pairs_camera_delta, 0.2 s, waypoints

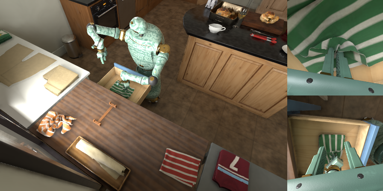R -381 -333 1440, -2 59 81, 20 -79 58, 40. L -189 -78 1623, -1 58 81, -43 -74 52, 7. Base. Camera 1920, 2 -58 -81

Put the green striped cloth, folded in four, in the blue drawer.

L: position x=+0 y=+1 z=+0 grip=-5 | base forward=+0 left=+0 turn_left=+0.0
